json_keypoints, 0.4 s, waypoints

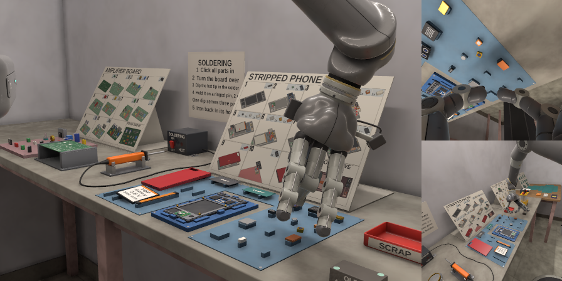R 582 -47 77, -31 20 -93, -41 -91 -6, 15, tips 0 -20 158, 30 125 157, 0 19 160, -30 124 157. Base. Camera 204 -671 308, 35 92 -19, 94 -35 0
{"arm": {"points": [619.5, -70.8, 188.1, 589.3, -30.6, 77.7, 574.7, -62.8, 75.6], "thumb": [0.0, -20.2, 157.8], "index": [30.3, 124.6, 157.0], "middle": [0.0, 18.5, 160.1], "ring": [-30.3, 124.5, 156.7]}, "base": [0.0, 0.0, 0.000]}

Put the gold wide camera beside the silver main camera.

{"arm": {"points": [637.6, -67.6, 167.1, 606.8, -28.4, 56.5, 583.6, -55.7, 59.1], "thumb": [0.0, -20.5, 158.0], "index": [30.3, 125.1, 157.1], "middle": [0.0, 18.8, 160.4], "ring": [-30.3, 124.8, 156.4]}}
